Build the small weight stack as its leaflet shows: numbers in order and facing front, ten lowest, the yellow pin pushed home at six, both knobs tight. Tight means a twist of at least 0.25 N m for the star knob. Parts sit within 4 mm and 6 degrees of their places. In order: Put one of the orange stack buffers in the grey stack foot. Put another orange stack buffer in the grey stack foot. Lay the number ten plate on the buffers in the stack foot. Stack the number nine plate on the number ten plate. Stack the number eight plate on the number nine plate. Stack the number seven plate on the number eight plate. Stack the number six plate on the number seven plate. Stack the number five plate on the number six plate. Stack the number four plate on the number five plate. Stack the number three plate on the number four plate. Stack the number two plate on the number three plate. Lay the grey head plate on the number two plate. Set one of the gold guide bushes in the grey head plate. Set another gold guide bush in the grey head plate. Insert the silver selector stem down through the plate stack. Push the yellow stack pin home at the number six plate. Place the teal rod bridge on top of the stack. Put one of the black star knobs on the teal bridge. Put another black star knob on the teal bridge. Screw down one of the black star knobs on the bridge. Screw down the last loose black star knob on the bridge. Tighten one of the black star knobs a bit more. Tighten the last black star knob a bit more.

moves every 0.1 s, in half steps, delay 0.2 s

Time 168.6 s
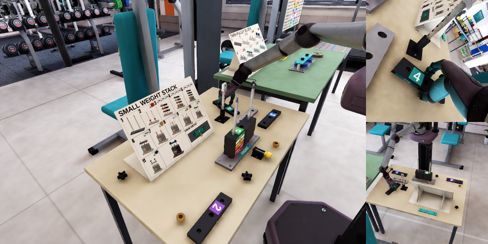C534 R553657520491599509414497449048t515515625i523578625m506578625r490540566l478539560e627554479

Rt500504500i500495500m500499500
Rt500507499i500497500m500497499
Rt502524495i499490498m500490497r500500497l501500498
Rt504538488i498482496m499482494
Rt504541485i498479494m499480493r500500497l501501497
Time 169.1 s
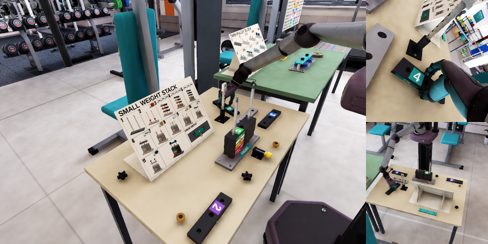C534 R553657520491599509414497449043t515517625i524575626m506575625r490540566l478539560e627554479

R501498498t504542484i498477493m499478492r500500497
R501496498r500500497l501500497
R501492498i498477494r500500497l500500498
R501482498i498478494r500500497l500500498
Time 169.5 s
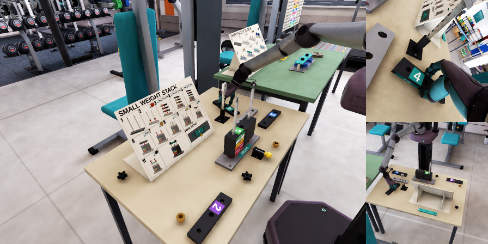C534 R553657520491599509414497449040t515519624i524574625m506574625r490540562l479540556e627554479

R501472498r500501497l500500498
R501458498
R502450501r500501498l500501498
R502448499
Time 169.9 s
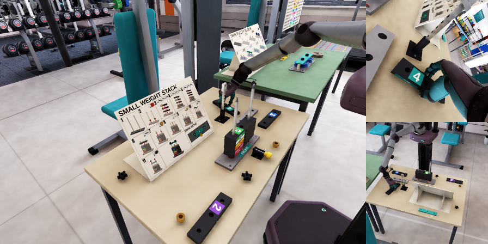C534 R553654519491599509414497449040t515519624i524574625m507574625r490541558l479540553e628551480

R502458499
Rt505542484r500501499l500501499
R501484498
hold
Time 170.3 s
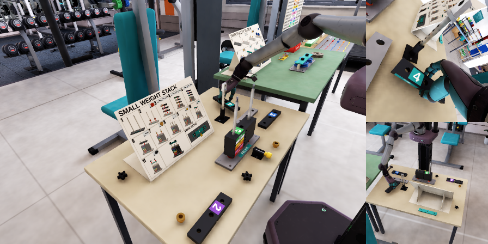C534 R553648519491599509414497449040t515519624i524574625m507574625r490541557l478541552e629545481

Rr499501499
hold
hold
R504480495500504500500
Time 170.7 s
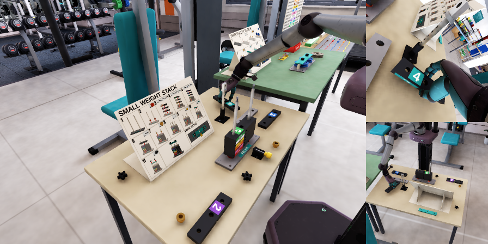C534 R553648519491599509414497449040t516519625i524574625m507574625r490542556l478541551e629545481

R507464490500510500500
R512436480500520500500
R515412469498530499500
R520384458498540499500
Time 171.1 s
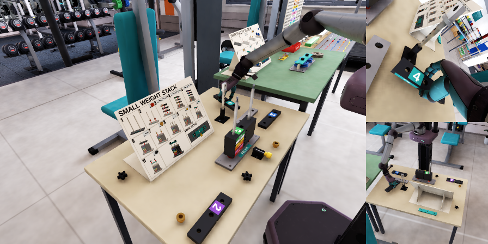C534 R554644518491599509412497453040t516519625i524574625m507574625r490542556l478542551e632538482

R524368451498546499500
R526358447498550499500e541338466
R526356445498552499500e531340449
R527360441498552499500e525346434
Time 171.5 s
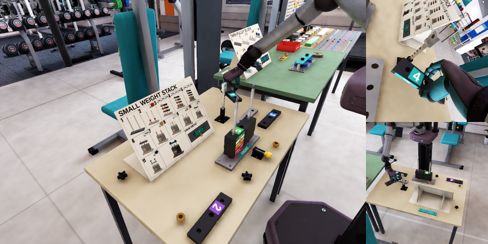C534 R557624511494599510403496477040t516519625i524574625m507574625r490542556l478542551e641513480

R531368434498552499500e522354423
R539380422498552499500e521364412
R545390407498552499500e520372402
R550402396500552500500e519384391
